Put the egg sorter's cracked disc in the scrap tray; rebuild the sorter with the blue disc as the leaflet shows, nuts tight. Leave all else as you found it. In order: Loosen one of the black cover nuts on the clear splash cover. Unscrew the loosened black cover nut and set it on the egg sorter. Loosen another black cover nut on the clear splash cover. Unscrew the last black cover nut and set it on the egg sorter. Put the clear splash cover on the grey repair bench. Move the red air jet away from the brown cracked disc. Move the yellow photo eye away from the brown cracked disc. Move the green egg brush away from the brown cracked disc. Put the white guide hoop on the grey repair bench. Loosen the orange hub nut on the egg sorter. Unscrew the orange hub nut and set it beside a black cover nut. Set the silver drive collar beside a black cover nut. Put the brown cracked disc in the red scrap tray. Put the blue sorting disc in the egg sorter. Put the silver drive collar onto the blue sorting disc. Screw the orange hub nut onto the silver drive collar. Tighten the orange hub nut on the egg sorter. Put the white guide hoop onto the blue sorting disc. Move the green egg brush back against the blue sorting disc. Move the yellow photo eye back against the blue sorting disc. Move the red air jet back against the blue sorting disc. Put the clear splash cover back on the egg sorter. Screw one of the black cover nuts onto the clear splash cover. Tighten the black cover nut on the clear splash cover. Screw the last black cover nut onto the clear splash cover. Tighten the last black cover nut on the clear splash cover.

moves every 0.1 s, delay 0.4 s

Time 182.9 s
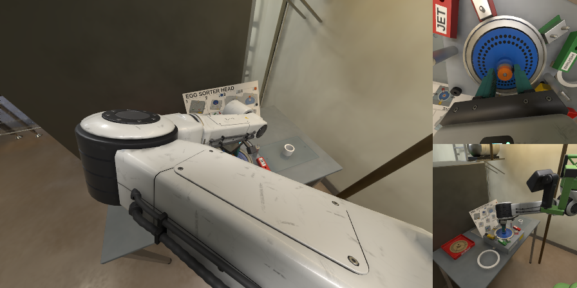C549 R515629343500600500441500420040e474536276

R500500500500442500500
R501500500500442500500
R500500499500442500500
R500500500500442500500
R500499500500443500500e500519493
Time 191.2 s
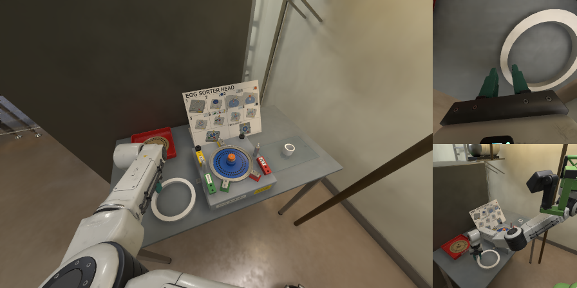C548 R436646318500600500594500465031e468557244

R501514500
R501513500
R500511500
R500508500
hold
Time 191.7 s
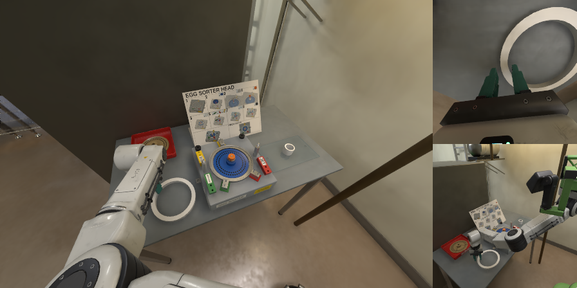C548 R436648317500600500594500465031e468559244

R500501500
R500500500500500500469
hold
hold
R500499500
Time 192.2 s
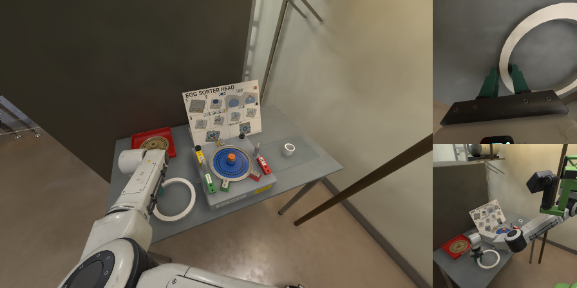C548 R436653317500600500594500465031e470561245

hold
hold
hold
hold
hold
hold
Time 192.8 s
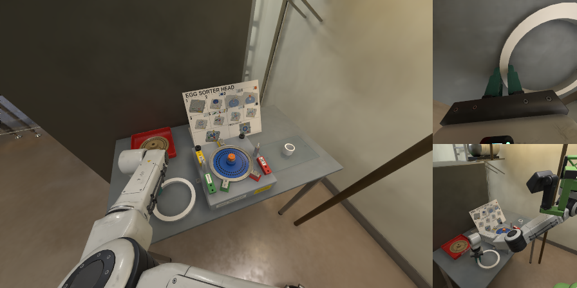C548 R436653317500600500594500465016e470561245

R500493500
R500484500
R501471500
R503461501
R505451503
R508445505
R512444506
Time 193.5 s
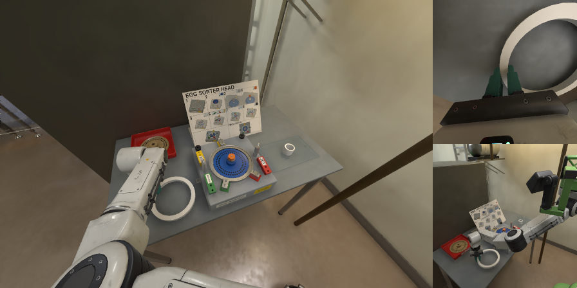C548 R436649317499600500594501465016e469560244

R517445509
R523449513e498484498
R528452515e499492504
R533458518e500496509
R538463521e501499515
